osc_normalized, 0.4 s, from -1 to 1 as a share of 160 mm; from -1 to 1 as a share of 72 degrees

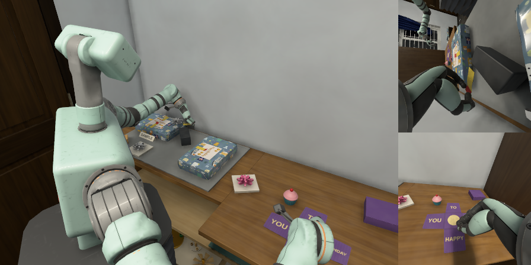R 475 -302 160, 0 56 -83, 100 -1 0, 0, tips 10 33 104, 18 39 104, 3 41 105. L 512 507 90, 55 -8 -83, 16 99 1, 6, tips 15 -25 91, 15 -51 92, 5 -37 56. Base. Camera 62 -640 750, 33 80 -50, 91 -41 -5

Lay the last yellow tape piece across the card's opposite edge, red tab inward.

[-0.003, 0.001, 0.002, 0.000, 0.000, 0.000, 0.99, 0.000, 0.000, 0.000, 0.000, 0.000, 0.000, 0.000, 0.000, 0.000, -0.032, -0.319, 0.131, 0.002, 0.017, 0.380, 1.00, 0.000, 0.000, 0.000, 0.000, 0.000, 0.000, 0.000, 0.000, 0.000, 0.000, 0.000, 0.000]
